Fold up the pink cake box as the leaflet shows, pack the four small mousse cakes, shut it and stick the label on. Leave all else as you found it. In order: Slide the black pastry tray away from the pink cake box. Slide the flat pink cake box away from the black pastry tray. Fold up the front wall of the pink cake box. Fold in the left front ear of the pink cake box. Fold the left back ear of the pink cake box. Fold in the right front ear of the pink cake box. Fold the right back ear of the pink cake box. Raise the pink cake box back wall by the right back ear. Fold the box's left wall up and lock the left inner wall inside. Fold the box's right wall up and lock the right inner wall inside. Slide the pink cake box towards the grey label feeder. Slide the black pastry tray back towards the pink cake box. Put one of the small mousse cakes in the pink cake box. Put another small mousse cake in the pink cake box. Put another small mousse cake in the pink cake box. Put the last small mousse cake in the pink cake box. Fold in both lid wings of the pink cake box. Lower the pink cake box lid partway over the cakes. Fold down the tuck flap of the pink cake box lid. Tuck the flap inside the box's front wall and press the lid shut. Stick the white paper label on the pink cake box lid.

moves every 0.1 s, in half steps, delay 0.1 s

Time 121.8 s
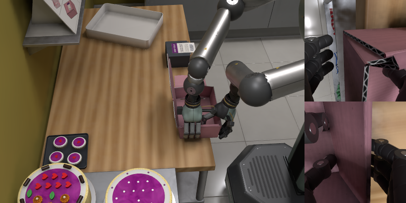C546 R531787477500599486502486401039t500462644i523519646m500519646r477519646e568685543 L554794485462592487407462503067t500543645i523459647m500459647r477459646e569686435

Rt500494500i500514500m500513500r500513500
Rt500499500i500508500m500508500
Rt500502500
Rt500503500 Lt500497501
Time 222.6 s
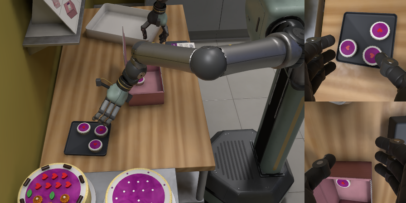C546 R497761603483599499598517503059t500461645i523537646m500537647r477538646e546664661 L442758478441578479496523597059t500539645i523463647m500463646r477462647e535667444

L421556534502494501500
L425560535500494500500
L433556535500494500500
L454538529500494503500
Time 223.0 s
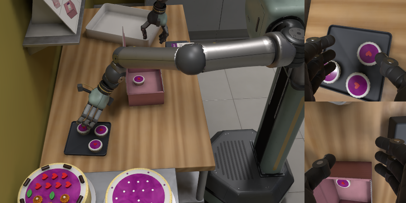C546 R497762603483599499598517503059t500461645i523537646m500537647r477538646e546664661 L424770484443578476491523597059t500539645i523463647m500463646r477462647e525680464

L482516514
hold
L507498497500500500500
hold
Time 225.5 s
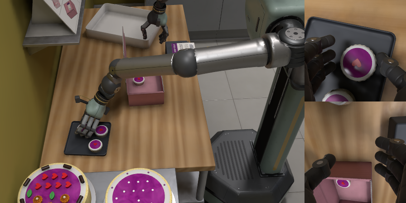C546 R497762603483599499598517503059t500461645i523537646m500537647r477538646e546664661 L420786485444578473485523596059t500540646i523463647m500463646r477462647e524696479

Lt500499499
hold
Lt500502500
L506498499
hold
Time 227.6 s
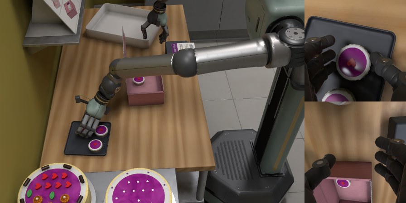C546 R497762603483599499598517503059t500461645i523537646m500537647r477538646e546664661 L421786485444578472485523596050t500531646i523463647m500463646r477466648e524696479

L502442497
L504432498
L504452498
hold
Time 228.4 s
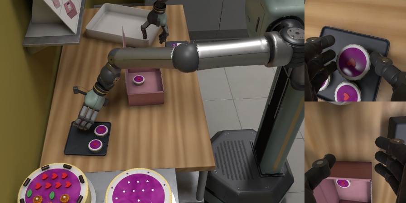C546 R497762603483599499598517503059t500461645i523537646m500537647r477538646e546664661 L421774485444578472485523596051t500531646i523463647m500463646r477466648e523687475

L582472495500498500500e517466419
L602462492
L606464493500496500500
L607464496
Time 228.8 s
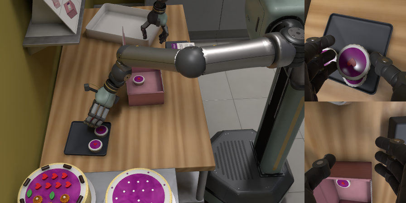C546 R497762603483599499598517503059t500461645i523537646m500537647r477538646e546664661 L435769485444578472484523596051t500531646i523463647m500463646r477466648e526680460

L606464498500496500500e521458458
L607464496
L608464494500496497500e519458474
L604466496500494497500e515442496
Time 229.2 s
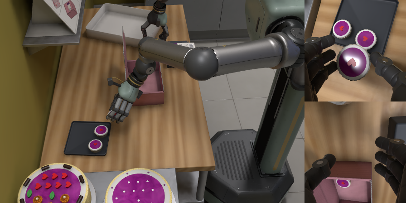C546 R497762603483599499598517503059t500461645i523537646m500537647r477538646e546664661 L457762484444577471482523596050t500531646i523463647m500463646r477466648e532672449

L598468502e514424515
L584476514498496499500e507434532
L563484529498496499500e497446552
L539496548498494499500e487454582
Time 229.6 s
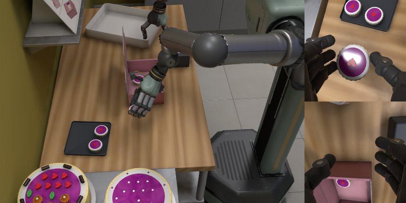C546 R497761603483599499598517503059t500461645i523537646m500537647r477538646e546664661 L478755485445577469479523595050t500531646i523463647m500463646r477466648e535658450

L519504566e481470598
L500512582500496500500e477500597
L487516589501496498500e478512602
L482520593501496498500e485510613
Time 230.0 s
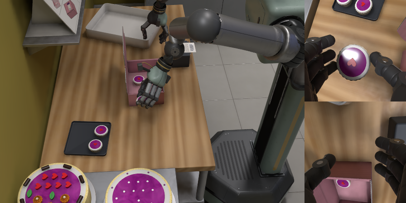C546 R497762603483599499598517503059t500461645i523537646m500537647r477538646e546664660 L483756496446577468477523594050t500531646i523463647m500463646r477466648e531652469

L482520593e490518606
L482520593500498500500
L482520593
L482520593502498501500
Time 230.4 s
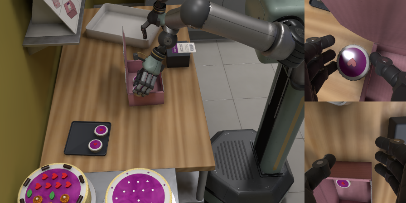C546 R497762603483599499598517503059t500461645i523537646m500537647r477538646e546664660 L478761520447578466474524594050t500531646i523463647m500463646r477466648e529656492

L481518590502496501500
L488512561
L498504523
hold
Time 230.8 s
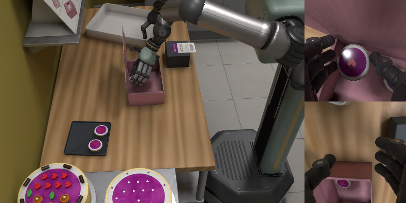C546 R497762603483599499598517503059t500461645i523537646m500537647r477538646e546664660 L474765538448578465472523593050t500531646i523463647m500463646r477466648e530664508

hold
hold
hold
L502498501
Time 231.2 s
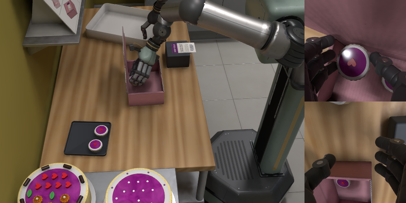C546 R497761603483599499598517503059t500461645i523537646m500537647r477538646e546664660 L474765538448578465472523593050t500531646i523463647m500463646r477466648e530664508

L500498500
hold
hold
L506522499499498502500
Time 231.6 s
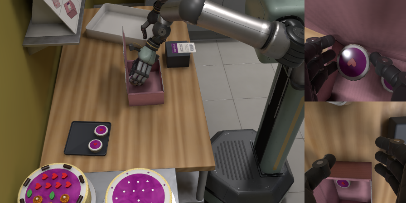C546 R497762603483599499598517503059t500461645i523537646m500537647r477538646e546664660 L473765538448578465472523593050t500531646i523463647m500463646r477466648e530664509

L509546501
L506556502500498500500
L504554498
L504552498
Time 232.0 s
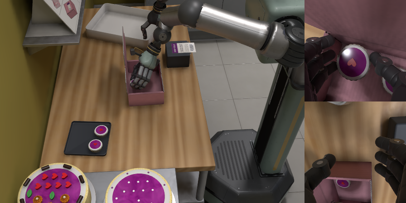C546 R497762603483599499598517503059t500461645i523537646m500537647r477538646e546664660 L474774539448578464471524593050t500531646i523463647m500463646r477466648e529671511

L502548497e494550498
L503538500e495544496
L502528497e498530499
L502514497
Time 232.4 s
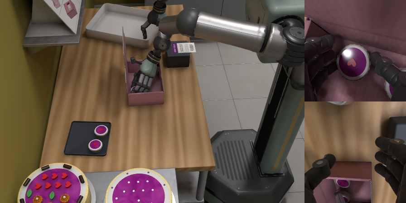C546 R497761603483599499598517503059t500461645i523537646m500537647r477538646e546664660 L474784539449578464471523593050t500531646i523463647m500463646r477466648e528680512

hold
hold
hold
hold
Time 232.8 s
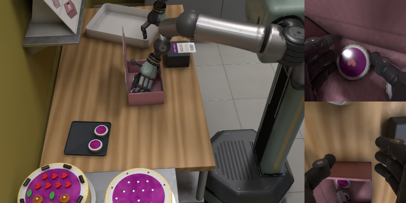C546 R497762603483599499598517503059t500461645i523537646m500537647r477538646e546664660 L474786539448578464471523593050t500531646i523463647m500463646r477466648e528682512

Lt500506500r500496500
Lt500506501
Lt500506501r500496500
Lt500504500
Lt500502499r500499499
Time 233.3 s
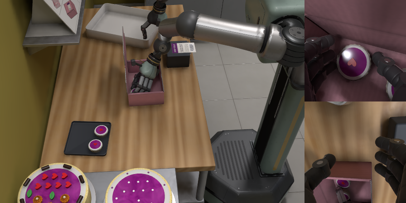C546 R497762603483599499598517503059t500461645i523537646m500537647r477538646e546664660 L474786539448578464471523593055t500536647i523463647m500463646r477463648e528682512

Lt500502499r500499499
Lt500502499
Lt500502499r500500499
Lt500501499
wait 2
L503480500
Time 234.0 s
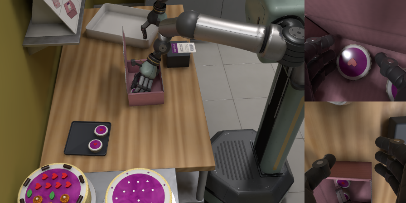C546 R497762603483599499598517503059t500461645i523537646m500537647r477538646e546664660 L474786538448578464471523593059t500539645i523463647m500463646r477462646e528682512

L503460500
L501442498
L502432497
L502424497
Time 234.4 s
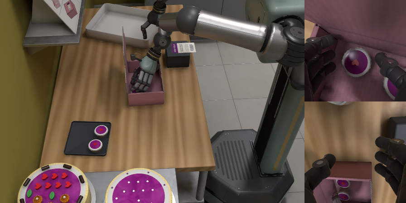C546 R497762603483599499598517503059t500461645i523537646m500537647r477538646e546664660 L474777539448578464471523593059t500539645i523463647m500463646r477462646e528676511

L504428491
L513454455502502497500
L521482416503504492500e497446426
L523494393503504492500e500448411
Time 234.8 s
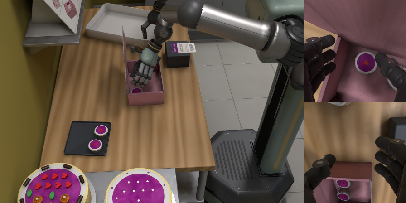C546 R497762603483599499598517503059t500461645i523537646m500537647r477538646e546664660 L476765533449579466472523593059t500539645i523463647m500463646r477462646e528666504

L527494391503504492500e501462400
L529496395504504491500e505474395
L526496396504504491500e509486385
L521496399504504491500e515494385
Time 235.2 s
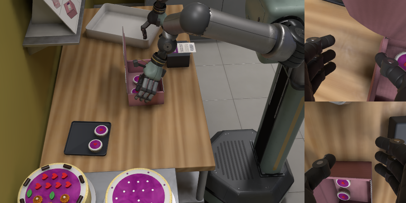C546 R497762603483599499598517503059t500461645i523537646m500537647r477538646e546664660 L481764510453583470477522595059t500539645i523463647m500463646r477462646e528656482

L516498403503504492500
L501500410503504492500e524504402
L485502418504504491500e525528397
L464506430506504492500e521540414
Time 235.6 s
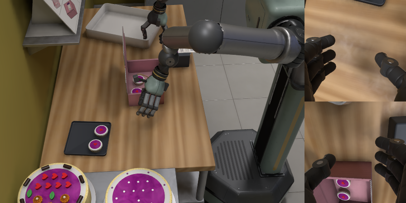C546 R497761603483599499598517503059t500461645i523537646m500537647r477538646e546664661 L483764492456586473481521596059t500539645i523463647m500463646r477462646e533655458

L449510438503504492500e513546438
L429512451503504492500e504550461
L416516459503504492500e493544490
L407516465505504494500e485538511
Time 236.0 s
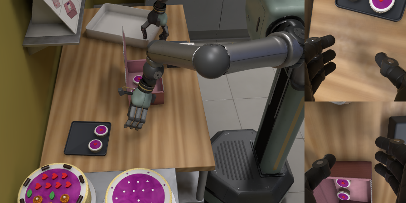C546 R497761603483599499598517503059t500461645i523537646m500537647r477538646e546664661 L469767477462590477485518597059t500539645i523463647m500463646r477462646e536664443

L407516467505506494500e478542524
L407516465503506492500e472546539
L407514467504504495500e467544555
L417514472504504495500e470538565
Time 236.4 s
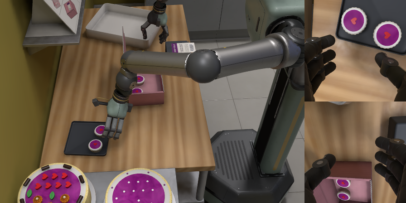C546 R497761603483599499598517503059t500461645i523537646m500537647r477538646e546664661 L448771469467593481490516598059t500539645i523463647m500463646r477462646e532673448

L429512476504504495500
L441506479
L467502488500502500500
hold
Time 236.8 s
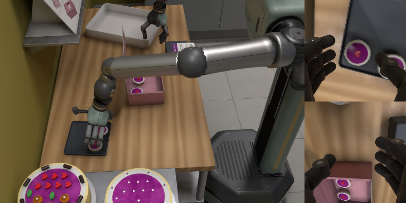C546 R497762603483599499598517503059t500461645i523537646m500537647r477538646e546664661 L434774465470594484493514599059t500539645i523463647m500463646r477462646e526681462

hold
hold
hold
hold
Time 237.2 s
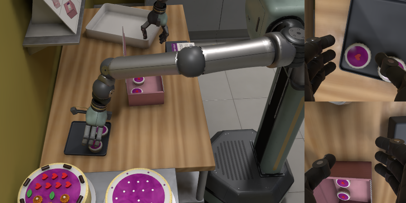C546 R497761603483599499598517503059t500461645i523537646m500537647r477538646e546664661 L433774464470594484493515599059t500539645i523463647m500463646r477462646e525682464

hold
L506498499
hold
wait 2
L506522499
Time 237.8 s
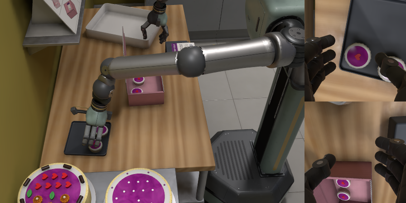C546 R497761603483599499598517503059t500461645i523537646m500537647r477538646e546664661 L433774464470594484493515599059t500539645i523463647m500463646r477462646e525682464

L507544500
L507546500
L504534498
L504528498
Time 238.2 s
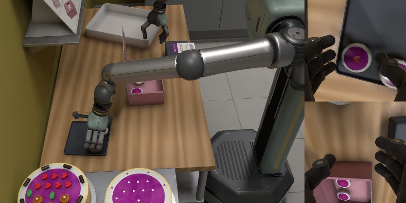C546 R497762603483599499598517503059t500461645i523537646m500537647r477538646e546664661 L434782464470594484493515599059t500539645i523463647m500463646r477462646e525686465

L506526499
L503514500
hold
Lr500501501
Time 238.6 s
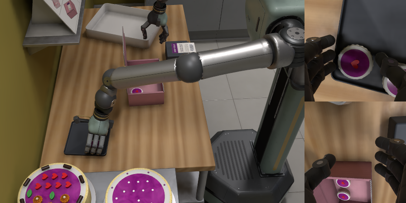C546 R497761603483599499598517503059t500461645i523537646m500537647r477538646e546664661 L433786464470594484493515599059t500539645i523463647m500463646r477462646e525690466

L504504498
hold
L504500498r500501500
L504498498
hold
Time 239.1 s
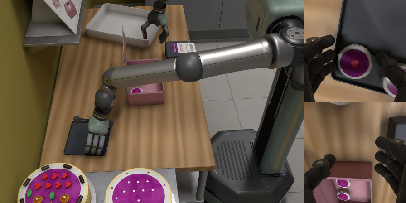C546 R497762603483599499598517503059t500461645i523537646m500537647r477538646e546664661 L433786464470594483493515599059t500539645i523463647m500463646r477462646e525690467

hold
L503498500t500495500r500500501
Lt500496500r500502500
Lt500496500r500502501
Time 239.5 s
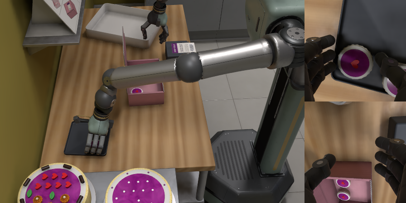C546 R497762603483599499598517503059t500461645i523537646m500537647r477538646e546664661 L433786464470594484493515599058t500539645i523463647m500463646r477462646e525690466

Lt500496500
hold
Lt500496500r500501500
hold
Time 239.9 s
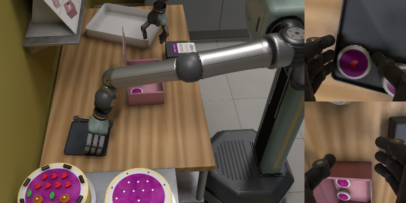C546 R497761603483599499598517503059t500461645i523537646m500537647r477538646e546664661 L433786464470594484493515599054t500534645i523463647m500463646r477463647e525690466

Lt500496500
hold
Lt500496500
hold
Lt500497501
Lt500498501
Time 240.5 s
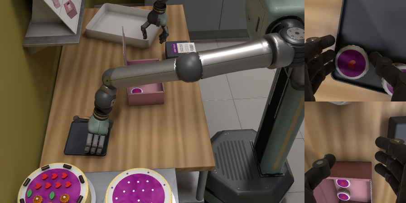C546 R497762603483599499598517503059t500461645i523537646m500537647r477538646e546664661 L433786464470594484493515599049t500530645i523463647m500463646r477462647e525690466

L504498498
Lt500499500
hold
Lr500501500
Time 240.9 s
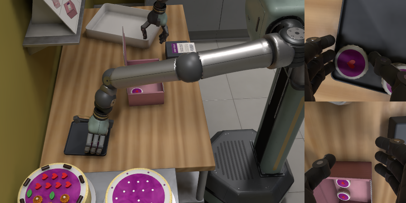C546 R497762603483599499598517503059t500461645i523537646m500537647r477538646e546664661 L433786464470594484493515599048t500529646i523463647m500463646r477462647e525690466

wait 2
Lt500494499r500503500
Lt500493498
Lt500493498
Lt500493498r500503500
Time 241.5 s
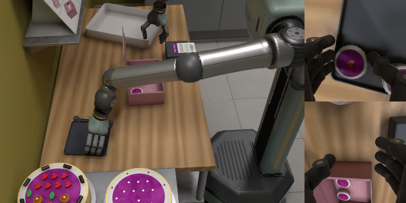C546 R497762603483599499598517503059t500461645i523537646m500537647r477538646e546664661 L433786464470594484493515599046t500526646i523463647m500462646r477462647e525690466

hold
hold
Lt500495499
hold
hold
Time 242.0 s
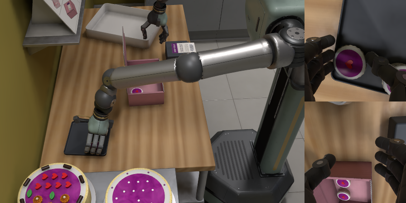C546 R497761603483599499598517503059t500461645i523537646m500537647r477538646e546664661 L433786464470594484493515599044t500524645i523463647m500462647r477461647e525690466

L498498506
L493498513
L496498512
hold
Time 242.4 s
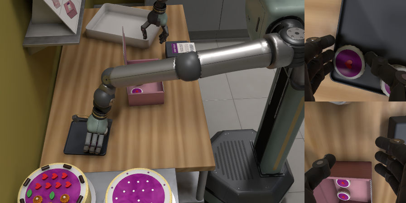C546 R497761603483599499598517503059t500461645i523537646m500537647r477538646e546664661 L432786466470594484493515599043t500523645i523463647m500461647r477461647e524691469

hold
hold
hold
hold
